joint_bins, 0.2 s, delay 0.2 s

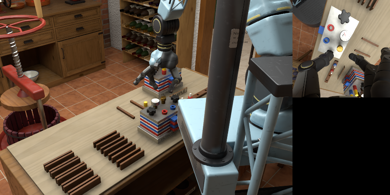R joints -19 34 4 120 -4 25 -34, 574 211 203, 1 1 -100, 52 86 2, 47, tips 0 -36 176, 30 119 162, 0 34 178, -30 119 162. Torso joints 686. Base. Camera -529 393 810, 86 -8 -51, -10 -99 -1

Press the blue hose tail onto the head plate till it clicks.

144 135 132 117 125 131 112 78 128 128 128 128 128 128 128 128 128 128 128 128 128 128 128 128
